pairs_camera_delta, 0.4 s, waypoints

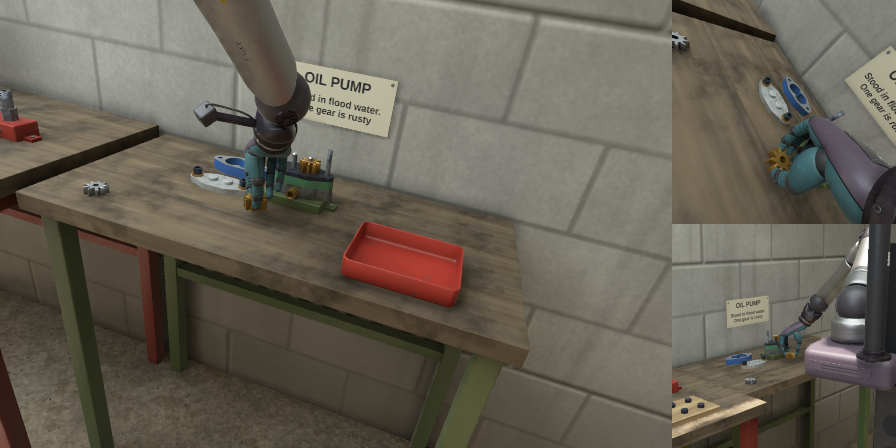R -145 -49 775, -14 87 47, -26 -49 83, 25, tips 15 26 124, 21 66 125, 4 67 125, -12 60 122, -28 62 109. Base. Camera 389, 14 -87 -47

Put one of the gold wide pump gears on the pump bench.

position x=-4 y=+20 z=+10 rotation rx=+0.0 ry=+0.1 rz=-0.1 grip=-15 thumb thumb_x=+2 thumb_y=+20 thumb_z=-6 index index_x=+0 index_y=-12 index_z=-3 middle middle_x=+0 middle_y=-6 middle_z=-2 ring ring_x=+0 ring_y=+0 ring_z=+0 little little_x=+0 little_y=+0 little_z=+0 | base forward=+0 left=+0 turn_left=+0.0
